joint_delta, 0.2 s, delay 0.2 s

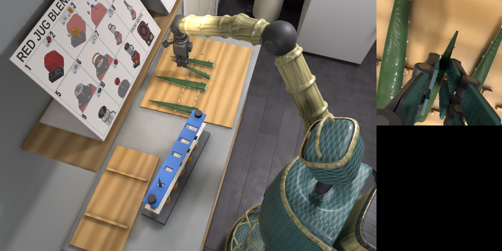R joints 142 4 -1 81 -4 -64 158, 846 -281 939, -4 -1 -100, 35 -94 0, 12. Torso joints 434. Base. Camera 145 605 2223, 31 -41 -86, -80 -60 0

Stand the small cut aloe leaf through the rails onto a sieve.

R598560518626509667443499 B500500500
